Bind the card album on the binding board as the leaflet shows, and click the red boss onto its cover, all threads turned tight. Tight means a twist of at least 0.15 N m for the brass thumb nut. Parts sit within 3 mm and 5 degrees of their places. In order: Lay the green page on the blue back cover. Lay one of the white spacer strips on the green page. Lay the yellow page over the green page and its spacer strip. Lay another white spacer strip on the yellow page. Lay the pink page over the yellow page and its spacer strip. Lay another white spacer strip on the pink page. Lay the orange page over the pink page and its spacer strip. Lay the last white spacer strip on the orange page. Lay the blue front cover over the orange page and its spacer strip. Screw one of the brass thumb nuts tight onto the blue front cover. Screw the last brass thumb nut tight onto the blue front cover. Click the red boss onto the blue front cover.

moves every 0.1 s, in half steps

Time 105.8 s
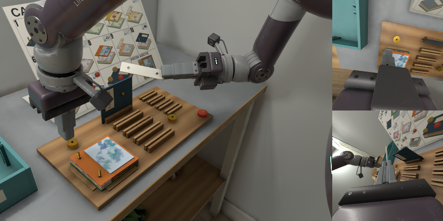C536 R499578389401506491499579561002e576508386 L454594352489599509566500575000e512502318

R477502414451544508500
R475504408453544510500
R472506401455544514500
R470512395457544517500
R470522393461540515500
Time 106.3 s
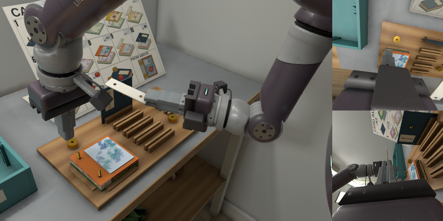C536 R491580364405500530506598521002e569515353 L453594352489599509566500575000e512502318

R472534397465532513500
R471556407471516506500
R468574421480502500500
R456574442488496497500
R447564462494494498500
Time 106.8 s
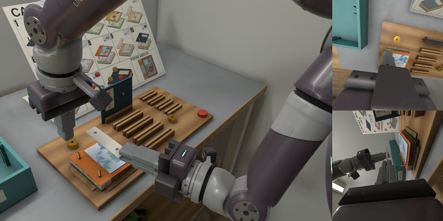C536 R482596341410503544503600498002e564534334 L453594352489599509566500575000e512502318

R457542483
R476520496
R490504503
hold
hold
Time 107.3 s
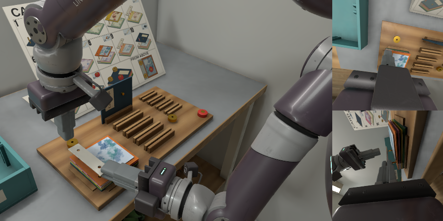C536 R475602338409504542503600497002e561542333 L453594352489599509566500575000e512502318

hold
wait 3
R504498502
hold
R502496502
hold
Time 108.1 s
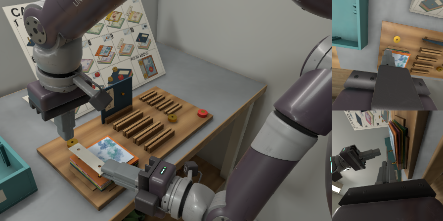C536 R475602339409504542503600497002e561542334 L453594352489599509566500575000e512502318

hold
R502500500
R500502500
R500502500
R502502500
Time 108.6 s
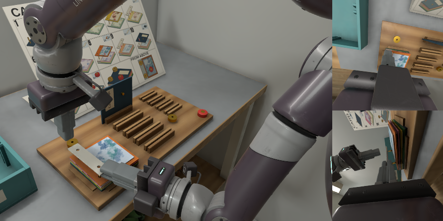C536 R475602339409504542503600497002e561542334 L453594352489599509566500575000e512502318

R502504500
R502504500
R502506500
R502508500500500498500
R504504502502500494500
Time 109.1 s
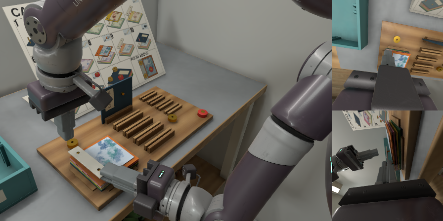C536 R474604339410505542504600498002e561544333 L453594352489599509566500575000e512502318

R504498502505500488500
R502496500505498486500
R502496500505498486500
hold
hold
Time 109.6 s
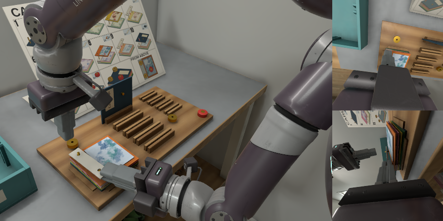C536 R475604339410512542514599502002e560539334 L453594352489599509566500575000e512502318

hold
R502498500500500500510
R502498500500500500506
hold
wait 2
R504498500
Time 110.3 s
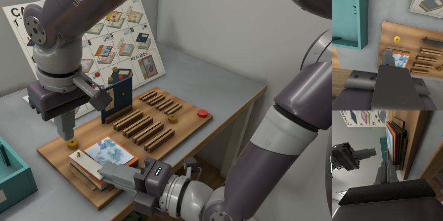C536 R475604339410512542515599502007e560539334 L453594352489599509566500575000e512502318

R508496497
R517494489
R527486484502500502520
R539460491510496505500
R548436504518490505500
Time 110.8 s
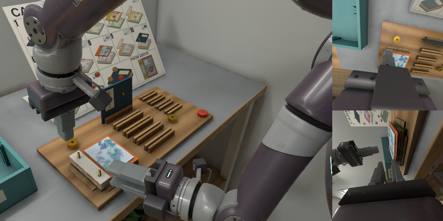C536 R480601336409510541513599505027e563535332 L453594352489599509566500575000e512502318

R558428529526484504500
R566432553534480503500
R571442570540476499500e531440563 Le498504500
R572452578544472498500
R568460580548468498500
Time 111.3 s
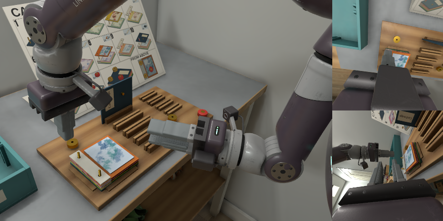C536 R497584350402500522509592538027e571517345 L453594352489599509566500575000e512502318

R562468581550464500500
R552474582552460500500
R539480585552456502500
R513490591550456508500
R488498601549456514500
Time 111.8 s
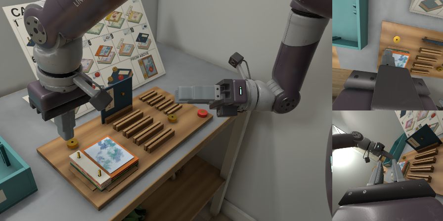C536 R507578371401498483486566574027e573511379 L453594352489599509566500575000e512502318

R473506608549456516500
R467512610547456516500
R460518601547456516500
R453526587545458518500
R444538568538460521500
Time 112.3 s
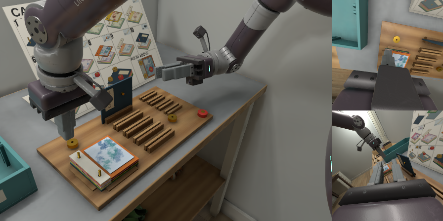C536 R497583398418498443445526579027e572525408 L453594353489599509566500575000e512502318

R436546549534462523500
R443542534526470520500
R456530521519478516500
R475516508511488511500
hold
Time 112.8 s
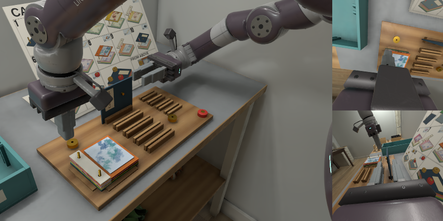C536 R484593408436500423423499564027e564552416 L453594353489599509566500575000e512502318

hold
hold
hold
hold
hold
R500498496
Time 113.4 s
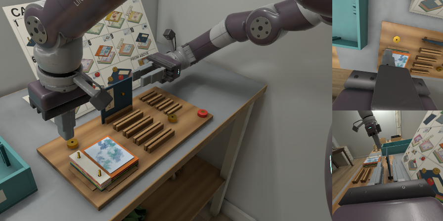C536 R484593407435500424424499565027e564552416 L453594353489599509566500575000e512502318

hold
hold
hold
R495498490
R489500481
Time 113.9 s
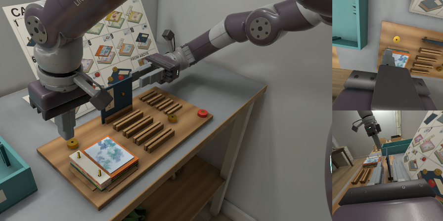C536 R482593406435500424424499565027e563552415 L453594353489599509566500575000e512502318

R484500477
R482498476
R486498479
R491498485
hold
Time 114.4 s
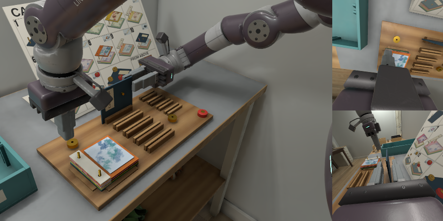C536 R478593401435500424424499565027e561552412 L453594353489599509566500575000e512502318

hold
R502498498500500500473
hold
hold
hold
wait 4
